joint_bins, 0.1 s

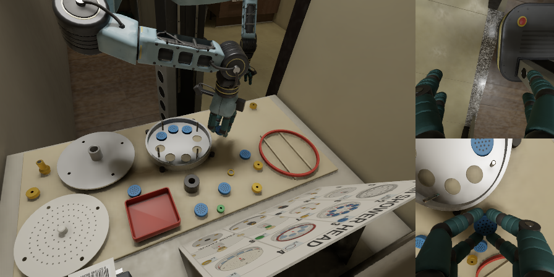R joints 57 50 -86 113 62 -78 -55, 391 -170 874, 1 1 -100, -49 87 0, 2, tips 20 -9 130, 19 10 130, -19 9 129, -19 -10 130. L joints -61 32 -14 98 6 -32 120, 0 310 639, 0 0 -100, 0 -100 0, 112, tips 19 66 131, 19 -66 131, -19 -66 131, -19 66 131. Torso joints 783. Base. Camera 743 -527 1358, -52 45 -73, 59 80 8

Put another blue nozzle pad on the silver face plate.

124 139 129 138 126 130 164 0 128 128 128 128 128 128 128 128 128 128 128 128 128 128 128 128 128 128 128 255 128 128 128 128 128 128 128 128 128 128 128 128 128 128 128 128
